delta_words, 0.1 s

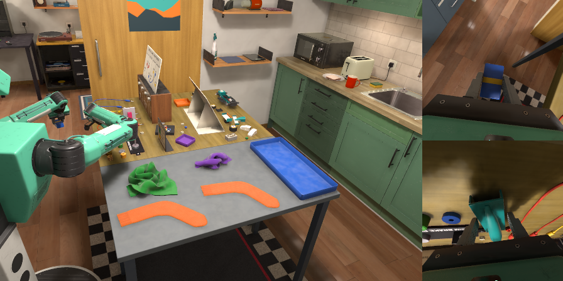R -533 931 1588, 41 85 33, -63 0 78, 60. L -874 882 1614, -36 85 39, 74 1 67, 40. Base. Camera 954, 3 51 86, 100 -6 0

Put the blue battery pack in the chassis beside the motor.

R right 1 down 3 tipaway 0 close 2 L up 1 tipaway 0 close 6 B500500500
